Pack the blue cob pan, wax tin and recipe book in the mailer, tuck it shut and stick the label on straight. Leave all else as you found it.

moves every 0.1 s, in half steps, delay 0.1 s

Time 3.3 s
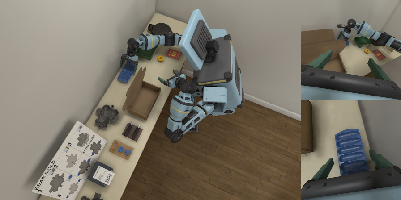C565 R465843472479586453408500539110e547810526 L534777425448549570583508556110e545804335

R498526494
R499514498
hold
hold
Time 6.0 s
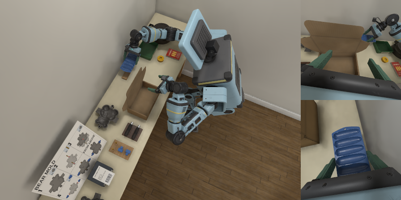C565 R471827485479586453408500540092e550805539 L512785412432558545556502583110e549805331

R556452559 L438522458496464491500
R581474545 L438522458498464490500
R594480510e537532561 L435522457498464490500e492492507
R600474475e529524540 L440520457496466491500e496480501
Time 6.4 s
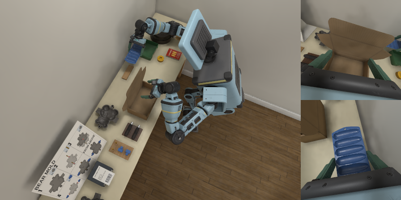C565 R482816496479586453408499540092e556804553 L498790402428565524531499595110e548805332

R600466464 L465512471498478494500e499482498
R598454470 L490504491
R595446475
R591438479
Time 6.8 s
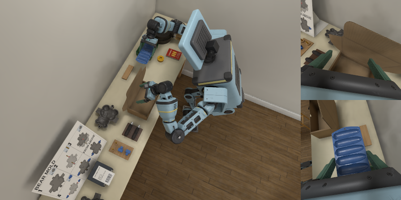C565 R503809490479586453408499540092e561807560 L489793396428568511515500599110e547803332

R590434481
R582436484e508458514 L502500499
R551460493e506468510
R516484498e505484507
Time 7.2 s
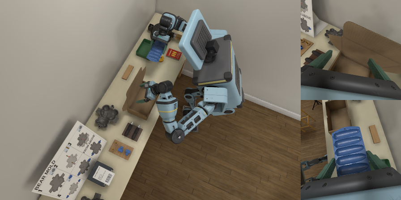C565 R522796487478586453408499540092e563800564 L489793396428568511515500599110e547803332

Re500496500
hold
hold
B500501500
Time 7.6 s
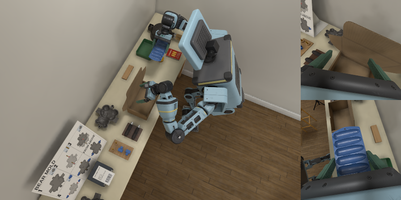C565 R524794486479586453408499540092e563798564 L489793396428568511515500599110e547803332

R502498499 B499504499
B498507497
B497510496
B497513496
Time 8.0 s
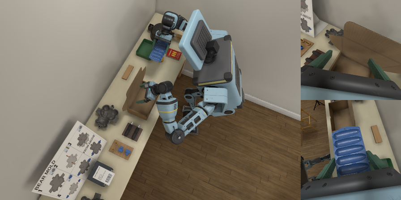C565 R525794485479586453409499540092e564798562 L489793395428568512516500599110e547803330

R500496500 B496516496
B495518495
B495521493
B494523492
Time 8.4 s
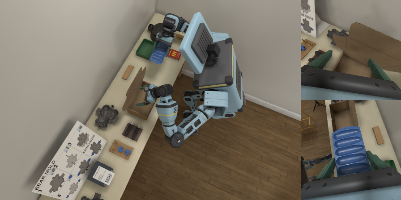C565 R526794480478586453409499542092e566798557 L489793390428568513517500599110e546803325

B493525492
B493527492
B493529491
B492531490
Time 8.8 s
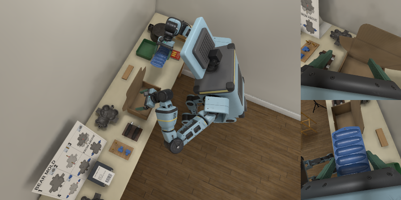C565 R528794470477586454410499544092e571798544 L489793382428568515520500598110e544802313

B492533489
B492535489
B491536489
B491537488
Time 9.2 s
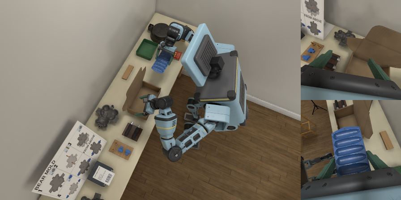C565 R530794460475586454412499547092e575798535 L489793373429568517523500597110e541803304

B491538488
B490538488
B490538488
B490539487
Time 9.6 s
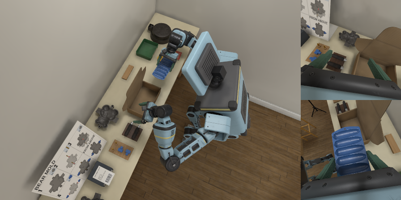C565 R532794445474586456414499550092e581798516 L487793359430568520527500596110e537803287

B490539487
B490539488
B491539488
B491538488
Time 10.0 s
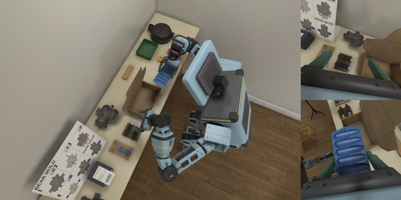C565 R534794431472586457416499554092e585798500 L486793347430568522530500595110e532803273

B491537488
B491536489
B491534489
B491533489
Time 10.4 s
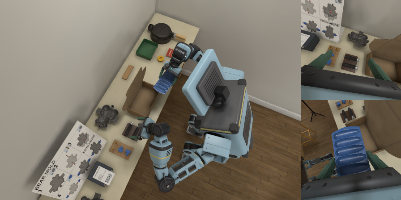C565 R535794418470586458418499557092e588798486 L483793336431568525534500594110e527803261

B492532490
B493530491
B493527491
B494525492
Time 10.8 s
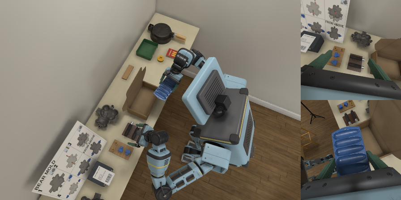C565 R535794407469586459419499559092e591798473 L481793327432568527537500593110e523803250

B494524492
B495521493
B495518494
B496516495
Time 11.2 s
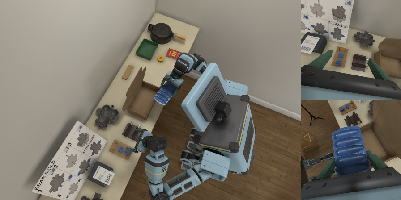C565 R535794399468586459421499561092e592798465 L480793320433568529539500592110e520803243

B497513496
B497510497
B498508498
B499505498
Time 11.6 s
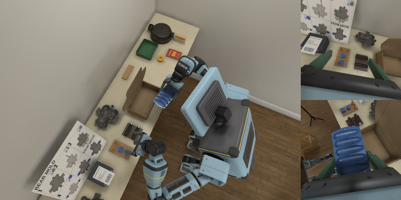C565 R535794395468586460421499562092e593798460 L479793317433568529540500592110e518803239

hold
hold
hold
hold
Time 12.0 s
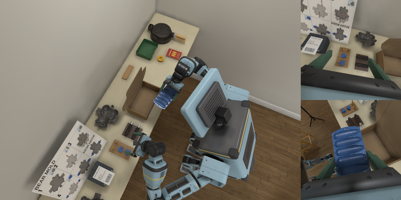C565 R535794395467586460422499562092e593798460 L479793316433568530540500592110e518803239

hold
R467528512500494500500
R432556523500486500500
R420570527500484500500
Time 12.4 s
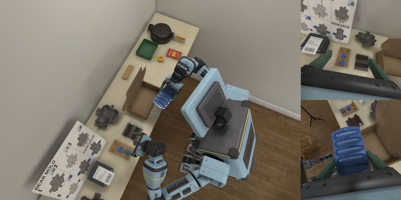C565 R531798396469586459419499559092e591802458 L479792316433568530540500592110e518803239

R420568527500484500500
R422568526500484500500
R420568527500484503500
R419568528500486503500
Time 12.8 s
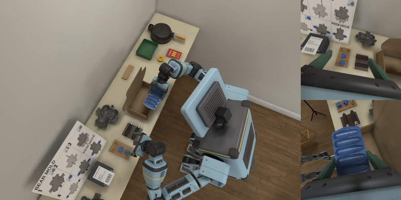C565 R513814402476586455412500548092e586809453 L479793316433568529540500592110e518802239

R425562526500486500500
R455536516
R486510505501498502500
hold
